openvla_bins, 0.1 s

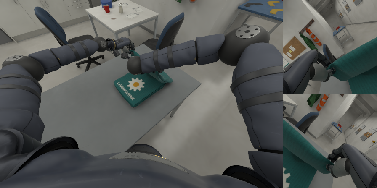R 77 -140 603, 22 31 93, 64 -76 10, 3, tips 14 40 123, 21 59 126, 4 58 125, -12 55 123, -27 54 109. L -68 -286 695, 35 21 92, -65 76 7, 0, tips 22 -45 122, 19 -63 127, 4 -57 125, -13 -53 122, -27 -55 110. Base. Head 8 57. Camera 1479, 0 -54 -84

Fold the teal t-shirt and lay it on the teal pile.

124 133 130 128 128 127 0 128 128 128 128 128 128 128 128 128 128 128 128 128 128 128 124 133 130 128 128 129 0 128 128 128 128 128 128 128 128 128 128 128 128 128 128 128 128 128 128 128 128
